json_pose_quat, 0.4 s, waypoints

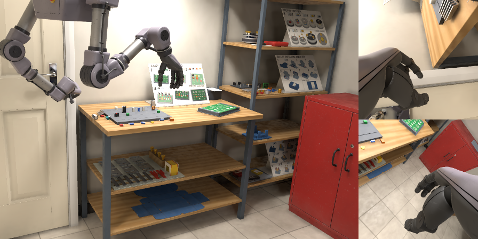R 313 -287 283, -21 -5 -98, 98 0 -21, 60, tips 15 9 125, 24 84 126, 5 84 125, -14 85 122, -36 84 110. L 209 404 103, -3 82 -58, -98 -15 -16, 20, tips 15 -22 124, 23 -70 125, 5 -44 74, -11 -40 66, -27 -37 59. Base. Camera -751 -1412 564, 69 67 -27, 71 -70 6
{"right": {"position": [0.313, -0.287, 0.283], "rotation": [0.055, -0.701, -0.705, 0.093], "gripper": 0.060, "thumb": [0.015, 0.009, 0.125], "index": [0.024, 0.084, 0.126], "middle": [0.005, 0.084, 0.125], "ring": [-0.014, 0.085, 0.122], "little": [-0.036, 0.084, 0.110]}, "left": {"position": [0.209, 0.404, 0.103], "rotation": [0.350, -0.695, 0.552, 0.299], "gripper": 0.020, "thumb": [0.015, -0.022, 0.124], "index": [0.023, -0.070, 0.125], "middle": [0.005, -0.044, 0.074], "ring": [-0.011, -0.040, 0.066], "little": [-0.027, -0.037, 0.059]}, "base": [0.000, 0.000, 0.000]}

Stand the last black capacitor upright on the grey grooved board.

{"right": {"rotation": [0.055, -0.701, -0.705, 0.092], "ring": [-0.015, 0.086, 0.122]}, "left": {"rotation": [0.351, -0.695, 0.551, 0.301], "thumb": [0.015, -0.022, 0.125], "index": [0.023, -0.071, 0.126], "ring": [-0.011, -0.040, 0.065], "little": [-0.027, -0.037, 0.058]}, "base": [-0.001, -0.008, -0.018]}
